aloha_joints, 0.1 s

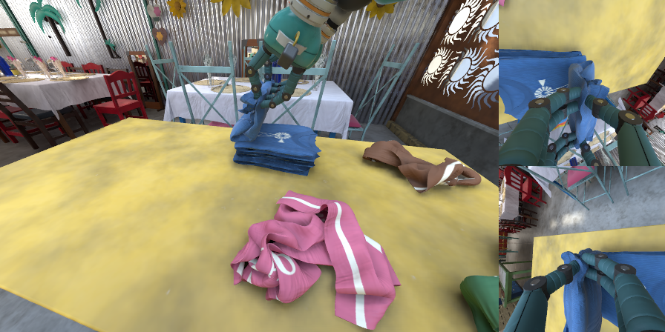R joints 85 38 -68 57 -82 46 -46, 703 -60 981, 46 52 -72, -9 -78 -62, 1, tips 0 -10 144, 12 8 146, -12 10 144. L joints 109 10 -95 57 -101 86 145, 574 -30 974, 40 35 -85, 16 88 44, 2, tips 0 11 144, 12 -7 146, -12 -9 145. Torso joints 484. Base. Head 0 35. Camera 196 0 1058, 82 0 -57, 0 -100 0
[1.898, 0.181, -1.650, 1.002, -1.759, 1.506, 2.537, 0.02, 0.000, 0.011, 0.144, 0.012, -0.007, 0.146, -0.012, -0.009, 0.145, 1.482, 0.668, -1.192, 0.990, -1.431, 0.798, -0.801, 0.01, 0.000, -0.010, 0.144, 0.012, 0.008, 0.146, -0.012, 0.010, 0.144, 0.484, 0.000, 0.000, 0.000, 0.000, 0.609]

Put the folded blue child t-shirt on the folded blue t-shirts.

[1.887, 0.133, -1.650, 0.955, -1.762, 1.497, 2.542, 0.00, 0.000, -0.010, 0.132, 0.012, 0.010, 0.137, -0.012, 0.004, 0.139, 1.449, 0.700, -1.182, 1.020, -1.421, 0.786, -0.822, 0.00, 0.000, 0.011, 0.132, 0.012, -0.010, 0.137, -0.012, -0.004, 0.138, 0.484, 0.000, 0.000, 0.000, 0.000, 0.609]
